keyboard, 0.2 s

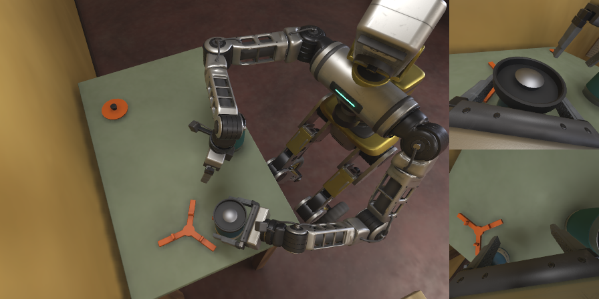R -45 835 425, -26 96 1, 24 6 97, 104. L 2 885 270, -89 27 36, 38 -1 93, 110. Base. Camera 961, 0 87 49, 100 0 0

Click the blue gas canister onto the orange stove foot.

L> d9 f3 s3
